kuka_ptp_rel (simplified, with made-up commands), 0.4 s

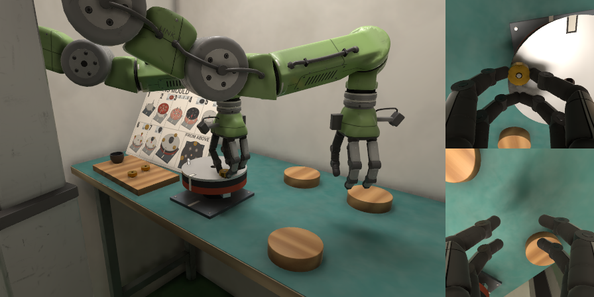R joints 38 -31 79 52 137 124 -115, 373 -429 140, 0 0 -100, -84 -55 0, 49, tips 18 -33 147, 18 33 146, -18 33 147, -18 -32 147. L joints -51 -12 69 37 37 -114 -23, 354 -140 108, 0 0 -100, 36 93 0, 21, tips 18 18 145, 18 -20 146, -18 -5 141, -18 5 141. Torso joints 799. Base. Camera -304 -528 406, 81 50 -30, 52 -85 -2

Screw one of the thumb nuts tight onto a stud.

R: PTP_REL {A1 -0.06, A2 0.09, A3 -0.05, A4 -0.07, A5 -0.02, A6 0.00, A7 0.06}
R: GRIP(49.8)
L: PTP_REL {A1 -1.40, A2 1.55, A3 -3.97, A4 3.73, A5 1.08, A6 -2.20, A7 -35.60}
L: GRIP(0.7)
L: SET_index({index_x 0.0, index_y -1.0, index_z 0.9})
